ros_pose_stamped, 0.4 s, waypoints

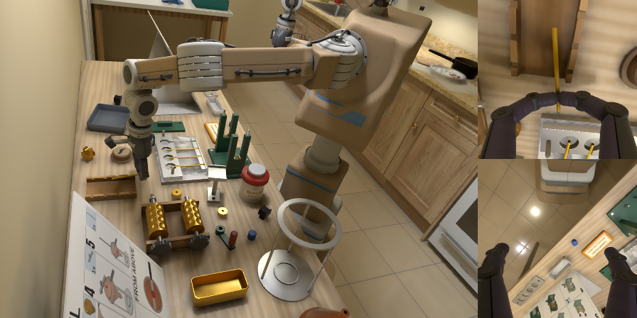R 280 -40 245, 0 0 -100, 0 100 0, 126, tips 0 -74 146, 0 74 147. L 385 494 28, 0 0 -100, 86 -51 0, 0, tips 0 8 130, 0 -7 130. Base. Camera -140 1016 671, 33 -73 -59, -83 -52 18
right_pose: {position: {x: 0.2805, y: -0.0398, z: 0.2449}, orientation: {x: 0.000, y: -1.000, z: 0.001, w: 0.002}}
right_gripper: {position: 0.1261}
right_thumb: {thumb_x: 0.0000, thumb_y: -0.0744, thumb_z: 0.1461}
right_index: {index_x: 0.0000, index_y: 0.0736, index_z: 0.1467}
left_pose: {position: {x: 0.3853, y: 0.4945, z: 0.0280}, orientation: {x: 0.868, y: 0.496, z: 0.002, w: 0.001}}
left_gripper: {position: 0.0000}
left_thumb: {thumb_x: 0.0000, thumb_y: 0.0082, thumb_z: 0.1296}
left_index: {index_x: 0.0000, index_y: -0.0066, index_z: 0.1299}
base: {forward: 0.0000, left: 0.0000, turn_left: 0.000}

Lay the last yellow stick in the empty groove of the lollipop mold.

right_pose: {position: {x: 0.2806, y: -0.0399, z: 0.2448}, orientation: {x: 0.000, y: -1.000, z: 0.001, w: 0.001}}
left_pose: {position: {x: 0.3846, y: 0.4942, z: 0.0299}, orientation: {x: 0.869, y: 0.496, z: 0.001, w: 0.001}}
left_thumb: {thumb_x: 0.0000, thumb_y: 0.0056, thumb_z: 0.1280}
left_index: {index_x: 0.0000, index_y: -0.0029, index_z: 0.1277}
base: {forward: 0.0000, left: -0.0002, turn_left: -0.001}
